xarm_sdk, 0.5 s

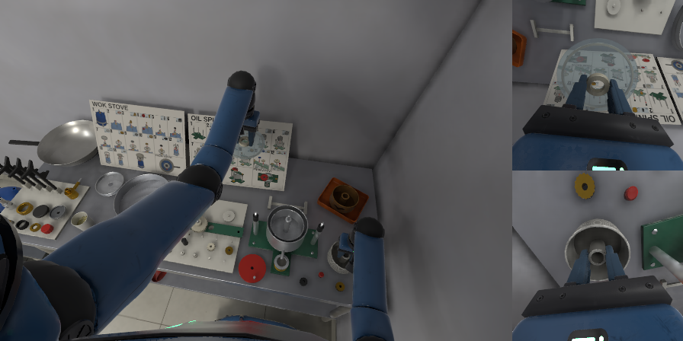R 433 -252 51, 0 0 -100, 10 99 0, 30. L 686 156 300, 0 0 -100, 10 100 0, 39. Base. Camera 102 13 951, 58 10 -81, 17 -98 0
right.set_servo_cartesian([433.2, -252.2, 51.3, 179.9, 0.2, 174.2])
right.set_gripper_position(275)
left.set_servo_cartesian([686.3, 155.8, 300.4, 180.0, -0.1, 174.3])
left.set_gripper_position(352)
base.move(0.0, 0.0, 0.0)

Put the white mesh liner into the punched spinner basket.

right.set_servo_cartesian([432.8, -252.7, 84.6, 179.9, 0.2, 174.2])
right.set_gripper_position(3)
left.set_servo_cartesian([686.3, 155.9, 300.7, 180.0, -0.1, 174.3])
left.set_gripper_position(3)
base.move(0.2, 0.0, 0.0)
